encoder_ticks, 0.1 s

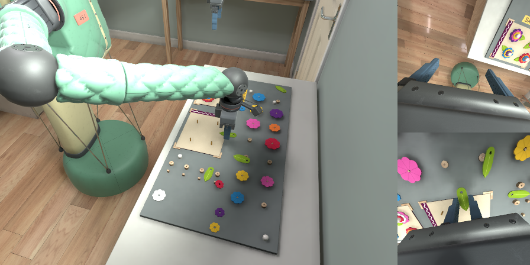R joints 111 51 -125 99 -80 70 43, 801 -350 61, 0 0 -100, 0 -100 0, 23. L joints 94 49 -84 118 -84 96 -110, 668 177 208, 0 0 -100, 0 -100 0, 110. Torso joints 581. Camera 839 -1006 739, -14 68 -72, 98 21 0
3307,2627,631,3179,1135,2841,2537,23,3117,2610,1092,3395,1093,3145,792,110,581

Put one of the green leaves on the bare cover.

3314,2638,625,3204,1128,2840,2659,22,3117,2610,1092,3395,1093,3146,792,110,581
